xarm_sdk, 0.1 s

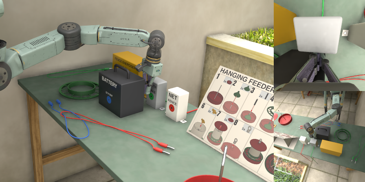R 817 -239 871, 0 14 -99, -20 -97 -13, 0. Base. Camera -262 -1076 1465, 70 58 -40, 65 -75 5
arm.set_servo_cartesian([817.4, -239.1, 870.8, -172.4, 1.4, -11.4])
arm.set_gripper_position(0)
base.move(0.0, 0.0, 0.0)

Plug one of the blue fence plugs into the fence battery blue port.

arm.set_servo_cartesian([815.3, -238.8, 861.8, -172.4, 2.2, -11.2])
arm.set_gripper_position(2)
